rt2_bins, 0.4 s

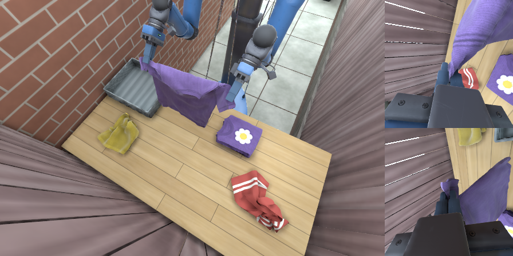R 571 -190 419, 78 6 -62, -62 3 -78, 6. L 571 191 418, 78 -7 -62, -62 -3 -78, 7. Base. Camera 958 272 977, -34 -23 -91, -50 86 -3

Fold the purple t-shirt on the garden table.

0 128 128 100 128 128 128 235 128 128 100 128 128 128 255 128 128 128
